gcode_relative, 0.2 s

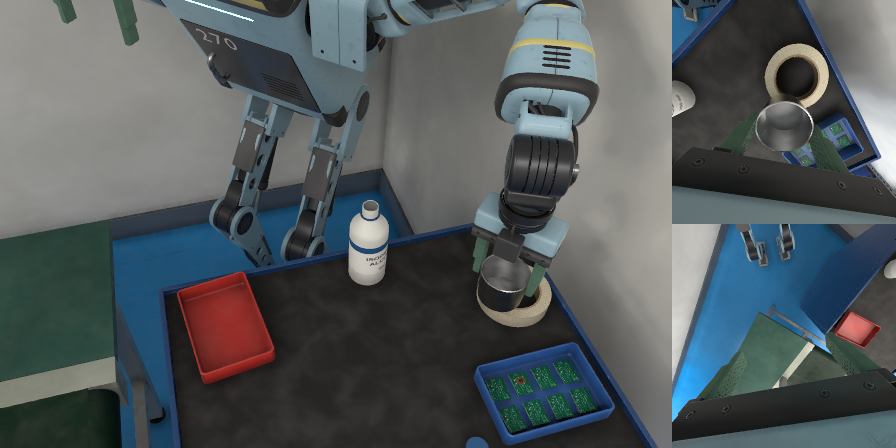R 432 14 1227, 0 0 -100, 0 100 0, 110. L 367 647 979, 1 1 -100, 7 100 1, 70. Camera 978 713 1699, -59 -33 -74, -49 87 0

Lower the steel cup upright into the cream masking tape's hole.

T2 G91 G1 X-22.9 Y8.6 Z-0.9 A-0.3 B0.3 C1.1 S63.1
